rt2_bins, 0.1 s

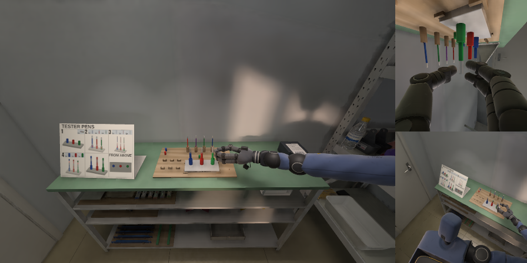R 703 -272 990, 64 75 -20, -75 66 6, 17, tips 0 -21 176, 15 19 178, -15 19 178. Head -13 32. Camera 140 -29 1499, 83 -18 -53, -22 -98 -1

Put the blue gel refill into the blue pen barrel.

0 129 128 138 123 149 128 235 128 128 128 128 128 128 128 128 128 128 128
